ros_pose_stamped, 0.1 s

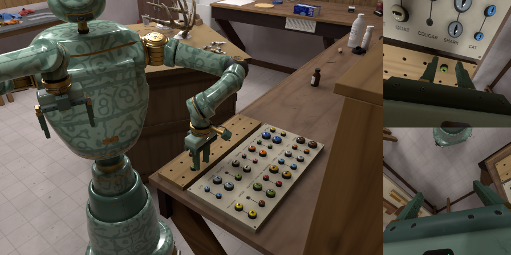R 324 -127 236, 0 0 -100, 0 100 0, 110. L 432 234 46, 0 0 -100, 41 -91 0, 39. Base. Camera 1139 -138 699, -76 36 -54, 45 89 -3
right_pose: {position: {x: 0.3242, y: -0.1265, z: 0.2362}, orientation: {x: 0.000, y: -1.000, z: 0.000, w: 0.001}}
right_gripper: {position: 0.1100}
left_pose: {position: {x: 0.4322, y: 0.2335, z: 0.0462}, orientation: {x: 0.978, y: 0.210, z: 0.002, w: 0.002}}
left_gripper: {position: 0.0391}
base: {forward: 0.0000, left: 0.0000, turn_left: 0.000}

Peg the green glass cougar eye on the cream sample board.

right_pose: {position: {x: 0.3245, y: -0.1265, z: 0.2361}, orientation: {x: 0.000, y: -1.000, z: 0.000, w: 0.000}}
left_pose: {position: {x: 0.4058, y: 0.2222, z: 0.0311}, orientation: {x: 0.978, y: 0.210, z: -0.002, w: 0.002}}
base: {forward: 0.0001, left: -0.0001, turn_left: 0.000}
